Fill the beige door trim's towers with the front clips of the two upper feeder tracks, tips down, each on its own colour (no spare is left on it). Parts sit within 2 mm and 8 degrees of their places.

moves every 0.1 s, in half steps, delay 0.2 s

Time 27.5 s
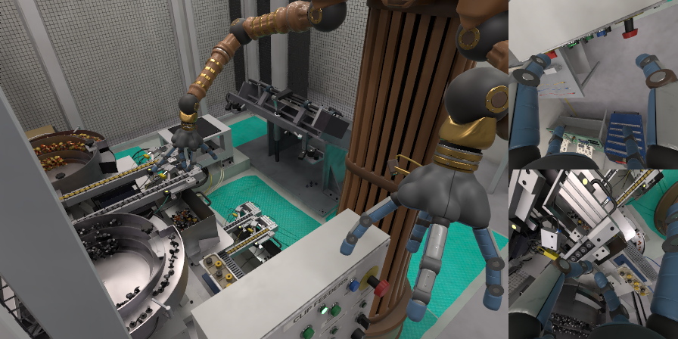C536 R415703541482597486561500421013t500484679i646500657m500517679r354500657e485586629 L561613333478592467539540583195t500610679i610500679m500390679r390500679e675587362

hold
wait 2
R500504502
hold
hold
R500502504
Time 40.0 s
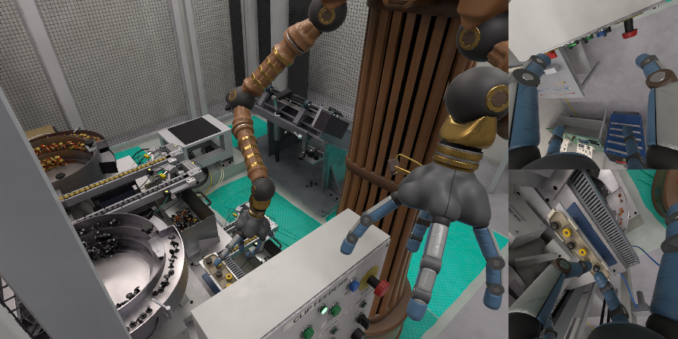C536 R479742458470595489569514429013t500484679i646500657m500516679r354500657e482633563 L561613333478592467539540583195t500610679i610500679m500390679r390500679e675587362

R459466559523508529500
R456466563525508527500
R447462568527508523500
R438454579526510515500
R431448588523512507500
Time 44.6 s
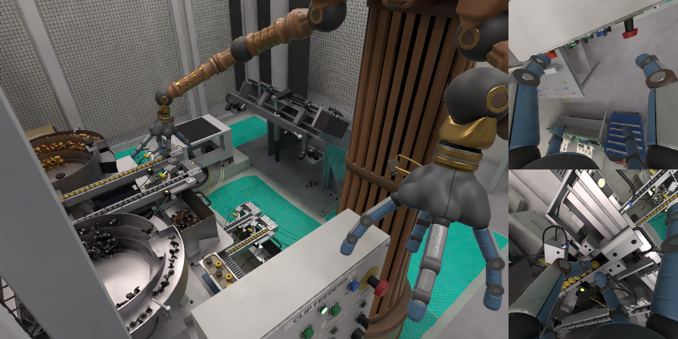C536 R377713587482597486560500420013t500484679i646500657m500516679r354500657e485601621 L561613333478592467539540583195t500610679i610500679m500390679r390500679e675587362

R502512502t500502500m500497500
Rt500504500m500495500
hold
Rt500504500m501496500
Rt500503501m501496501
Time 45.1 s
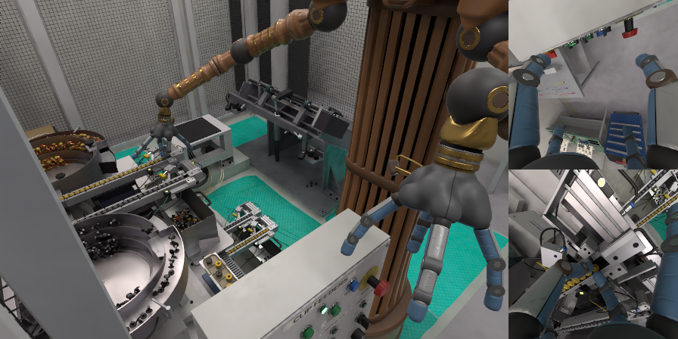C536 R377715587481597486560500420005t500488678i646500657m499512678r354500657e484603619 L561613333478592467539540583195t500610679i610500679m500390679r390500679e675587362

Rt500500499m501499499
Rt500502497i497500503m501495496r502500502
Rt500505496i493500506m501492494r506500505
Ri492500506m501490494r509500508
R502504502t500507497i492500506m501489494r508500507
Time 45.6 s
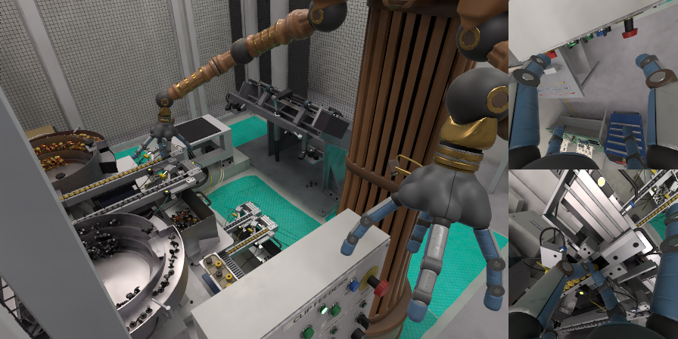C536 R377715587481597486560500420002t500489678i645500659m499510678r355500658e484603619 L561613333478592467539540583195t500610679i610500679m500390679r390500679e675587362

R502496502i492500506r508500506
R502488502t500507496i492500505r508500506
R502480502t500504497i492500505m499493496
R502474502t500502499i492500505m499496498r500500499
R502472502t500502499r497500498e479480489
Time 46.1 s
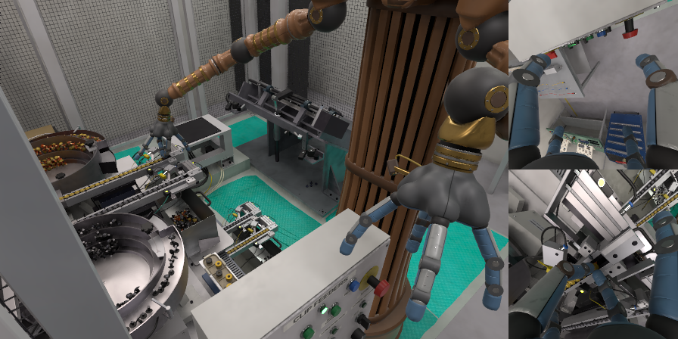C536 R377712587482597486560500420001t500489678i630500669m501510678r370500670e485602621 L561613333478592467539540583195t500610679i610500679m500390679r390500679e675587362

R502474504i498500502r495500497
R500476504i501500500
R500488502
R502498502i501500499r496500497
hold
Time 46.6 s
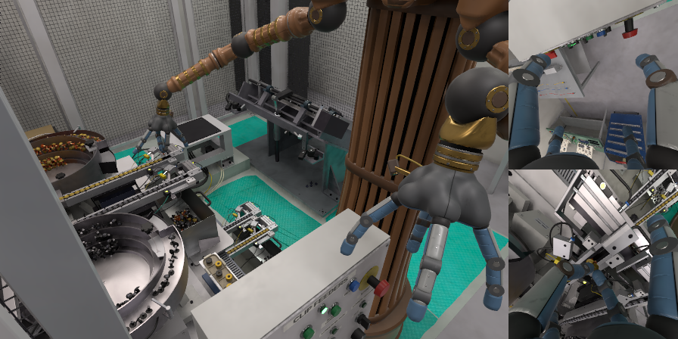C536 R377706587481597486560500420001t500489678i627500672m501510678r368500669e485598624 L561613333478592467539540583195t500610679i610500679m500390679r390500679e675587362

hold
hold
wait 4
R513482495500498500500
R528460485
R542448471t500503498m499496497e496466516
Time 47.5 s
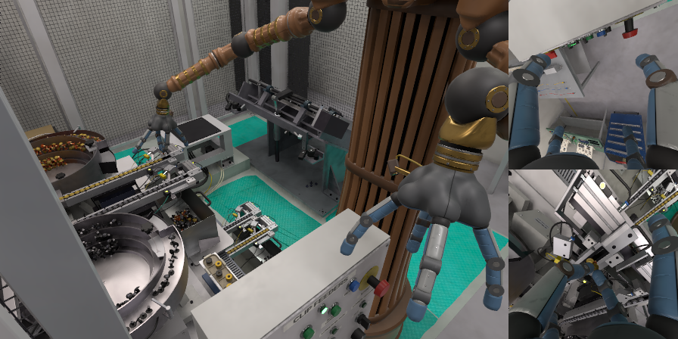C536 R377705587482597486560500420001t500489678i627500671m501510678r366500668e486597624 L561613333478592467539540583195t500610679i610500679m500390679r390500679e675587362

R554446454t500504498i499500501m499494497r499500499
R564456439506498503500i496500502m499493496r501500500
R567470428513498508500t500505497i494500503m499492495r502500501
R566484423520498515500t500506496i494500503m499491494r501500501
R563496425524498517500t500507496i493500503m499490494
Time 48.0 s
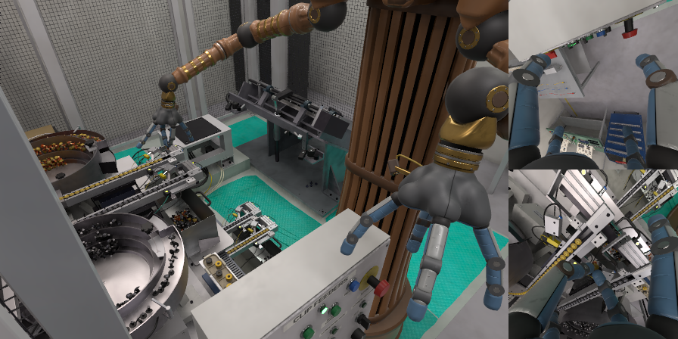C536 R389692576480597488561503421001t500489678i626500672m501510678r369500669e492589635 L561613333478592467539540583195t500610679i610500679m500390679r390500679e675587362

R559502431526498519500r498500498
R552506434528498521500i496500502r499500499e444512443
R552512436528498521500
R552516434528498521500
R557522428528498521500
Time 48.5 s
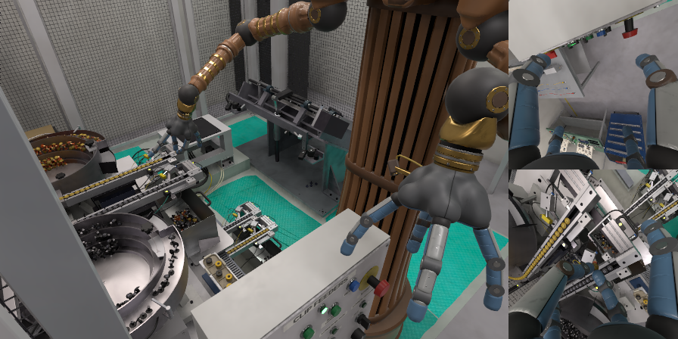C536 R405690556463592510559532426001t500489678i617500676m501510678r374500673e489588633 L561613333478592467539540583195t500610679i610500679m500390679r390500679e675587362

R562528423526498519500
R564536423518498514500
R564542423511496507500
R561548427506496503500
R559552429t500505497i499500500m499491495
